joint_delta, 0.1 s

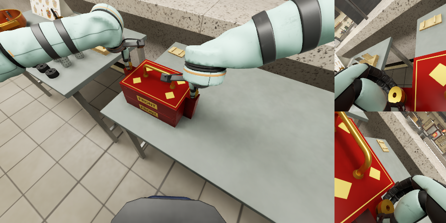R joints 136 47 -114 118 -127 79 -85, 508 -67 140, -1 0 -100, 97 -25 -1, 23, tips 12 21 104, 20 56 105, 5 57 106. L joints 96 58 -71 94 88 -95 104, 644 181 141, -1 0 -100, -97 -26 1, 25, tips 13 -20 104, 20 -58 106, 5 -57 105. Torso joints 155. Base. Camera 202 5 473, 56 3 -83, 4 -100 -1

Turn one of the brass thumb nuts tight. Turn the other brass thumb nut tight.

R508409503404584663621484t502514496i499495499m500493497 L429542581495513685093484t500487497i499506498m500506498 B500500500
